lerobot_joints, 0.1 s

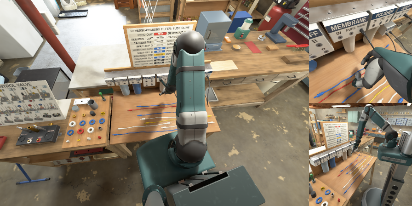R joints 15 45 122 -11 65, 533 -89 187, 24 50 -83, 35 -84 -41, 18, tips 17 24 107, 17 70 107, 6 44 75. Torso joints 843. Base. Head -18 58. Camera 6 152 980, 50 -16 -85, -31 -95 0
{"j1.pos": 15.1, "j2.pos": 45.3, "j3.pos": 121.7, "j4.pos": -11.4, "j5.pos": 64.8, "grip.pos": 19, "thumb_x.pos": 16.7, "thumb_y.pos": 23.7, "thumb_z.pos": 106.5, "index_x.pos": 16.9, "index_y.pos": 70.2, "index_z.pos": 107.3, "middle_x.pos": 5.8, "middle_y.pos": 43.6, "middle_z.pos": 74.5, "t1.pos": 843.2, "forward.pos": 0.0, "left.pos": 0.0, "turn_left.pos": 0.0, "pan.pos": -18.0, "tilt.pos": 58.3}

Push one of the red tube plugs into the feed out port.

{"j1.pos": 8.4, "j2.pos": 53.4, "j3.pos": 119.6, "j4.pos": -23.3, "j5.pos": 55.4, "grip.pos": 19, "thumb_x.pos": 16.7, "thumb_y.pos": 23.6, "thumb_z.pos": 107.4, "index_x.pos": 16.9, "index_y.pos": 70.3, "index_z.pos": 107.3, "middle_x.pos": 5.8, "middle_y.pos": 43.6, "middle_z.pos": 74.1, "t1.pos": 843.2, "forward.pos": 0.1, "left.pos": 0.0, "turn_left.pos": 0.0, "pan.pos": -18.1, "tilt.pos": 58.3}
